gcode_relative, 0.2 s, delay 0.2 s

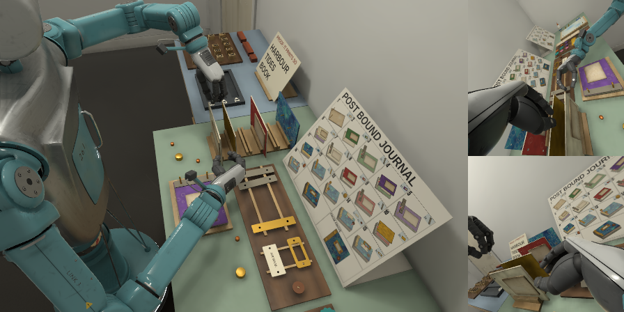R 496 -32 103, 0 97 -25, 100 1 3, 20, tips 15 29 124, 21 64 125, 4 64 125. L 492 111 208, 0 0 -100, -57 82 0, 6, tips 15 -36 125, 21 -57 125, 4 -57 125. Base. Camera 368 -623 781, 17 65 -74, 97 -25 1

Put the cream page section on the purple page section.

T1 G91 G1 X0.1 Y18.8 Z-5.4 A-0.3 B0.0 C-0.6 S19.7
T2 G91 G1 X0.0 Y0.0 Z0.0 A0.0 B0.0 C0.0 S6.0
